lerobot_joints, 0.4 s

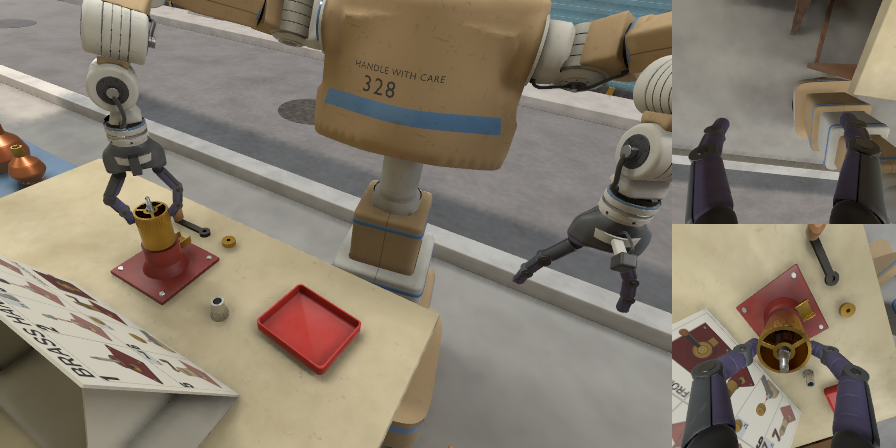R joints 117 44 -129 91 -69 18 -1, 421 -391 939, 0 0 -100, -70 72 0, 51, tips 0 -34 146, 0 34 146. L joints -50 136 43 122 -61 14 -110, 338 330 955, 0 0 -100, 0 -100 0, 126, tips 0 75 146, 0 -74 147. Torso joints 509. Base. Camera 842 93 1368, -76 -23 -61, -33 94 6
{"right_j1.pos": 116.7, "right_j2.pos": 44.2, "right_j3.pos": -129.4, "right_j4.pos": 90.7, "right_j5.pos": -68.6, "right_j6.pos": 17.6, "right_j7.pos": -0.7, "right_grip.pos": 41, "right_thumb_x.pos": 0.0, "right_thumb_y.pos": -34.2, "right_thumb_z.pos": 145.5, "right_index_x.pos": 0.0, "right_index_y.pos": 33.8, "right_index_z.pos": 146.2, "left_j1.pos": -50.2, "left_j2.pos": 135.7, "left_j3.pos": 43.3, "left_j4.pos": 121.5, "left_j5.pos": -61.5, "left_j6.pos": 13.9, "left_j7.pos": -110.4, "left_grip.pos": 100, "left_thumb_x.pos": 0.0, "left_thumb_y.pos": 74.5, "left_thumb_z.pos": 146.0, "left_index_x.pos": 0.0, "left_index_y.pos": -74.0, "left_index_z.pos": 146.6, "t1.pos": 509.1, "forward.pos": 0.0, "left.pos": 0.0, "turn_left.pos": 0.0}

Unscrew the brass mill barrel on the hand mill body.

{"right_j1.pos": 117.8, "right_j2.pos": 43.6, "right_j3.pos": -131.6, "right_j4.pos": 91.0, "right_j5.pos": -67.0, "right_j6.pos": 18.5, "right_j7.pos": -52.9, "right_grip.pos": 29, "right_thumb_x.pos": 0.0, "right_thumb_y.pos": -9.0, "right_thumb_z.pos": 138.6, "right_index_x.pos": 0.0, "right_index_y.pos": -4.0, "right_index_z.pos": 132.6, "left_j1.pos": -50.3, "left_j2.pos": 135.7, "left_j3.pos": 43.3, "left_j4.pos": 121.5, "left_j5.pos": -61.4, "left_j6.pos": 13.8, "left_j7.pos": -110.4, "left_grip.pos": 100, "left_thumb_x.pos": 0.0, "left_thumb_y.pos": 74.5, "left_thumb_z.pos": 146.0, "left_index_x.pos": 0.0, "left_index_y.pos": -74.0, "left_index_z.pos": 146.6, "t1.pos": 509.6, "forward.pos": 0.0, "left.pos": 0.1, "turn_left.pos": 0.0}
